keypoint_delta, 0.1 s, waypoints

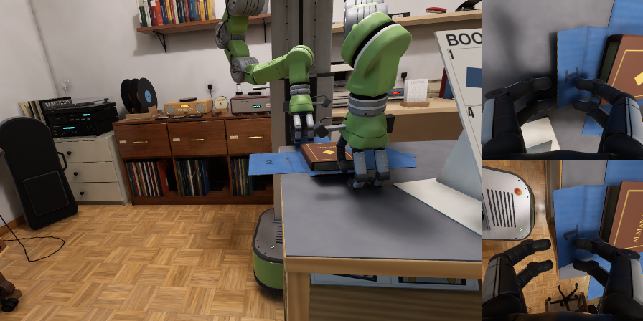R 174 223 758, -1 97 -22, -6 -22 -97, 30, tips 18 -23 130, 18 23 131, -18 23 131, -18 -23 131. L 223 222 475, 6 97 22, 5 -22 97, 31, tips 18 24 130, 18 -23 131, -18 -23 130, -18 23 130. Base. Camera 229, -2 33 94, 100 7 0

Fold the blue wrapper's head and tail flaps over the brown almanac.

R500500492500500497501502505t500501500i500500500r500501500 L502501504499497502500498512t500500500i500500500m500501500r500500500 B500500500
